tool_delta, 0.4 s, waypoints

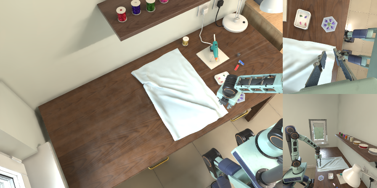R 388 1187 566, 17 98 14, 79 -5 -61, 31. Camera 1285, -5 88 47, 100 5 0

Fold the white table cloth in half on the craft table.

R506509524492517537490
